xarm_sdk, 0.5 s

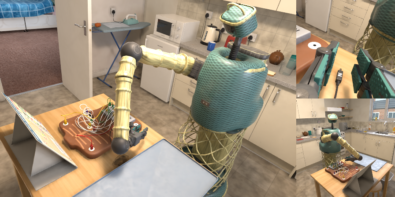R 586 -127 70, -89 -35 -28, -37 93 0, 35. Base. Camera 1241 535 846, -61 -60 -51, -75 65 12
arm.set_servo_cartesian([585.7, -126.9, 69.9, 179.6, -73.9, -158.0])
arm.set_gripper_position(265)
base.move(0.0, 0.0, 0.0)

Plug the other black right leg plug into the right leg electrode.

arm.set_servo_cartesian([583.1, -126.6, 37.9, 179.8, -74.4, -159.5])
arm.set_gripper_position(159)
base.move(0.0, 0.1, 0.0)
